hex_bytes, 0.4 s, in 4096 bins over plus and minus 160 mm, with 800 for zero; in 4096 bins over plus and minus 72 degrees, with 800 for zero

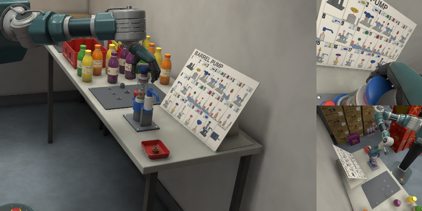R 4 569 1548, 0 100 -2, 100 0 -7, 61, tips 15 8 124, 22 84 126, 3 84 126, -12 84 122, -28 86 109. Base. Camera 763, 4 40 91, 99 -11 0

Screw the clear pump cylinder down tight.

7EF7E78098067FD32A5F7800800800800800800800800800800800800800800800800800800
